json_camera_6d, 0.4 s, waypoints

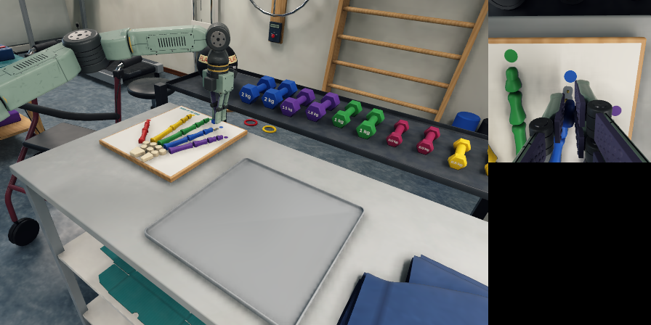R -86 -152 1023, -5 84 55, 81 36 -47, 9. Base. Camera 511, 5 -83 -55
{"arm": {"position": [-0.086, -0.152, 1.023], "rotation": [0.586, -0.418, 0.694, 0.808, 0.356, -0.469], "gripper": 0.009}, "base": [0.000, 0.000, 0.000]}

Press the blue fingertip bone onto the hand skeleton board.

{"arm": {"position": [-0.086, -0.150, 1.028], "rotation": [0.568, -0.435, 0.698, 0.821, 0.348, -0.452], "gripper": 0.000}, "base": [0.000, 0.000, 0.000]}
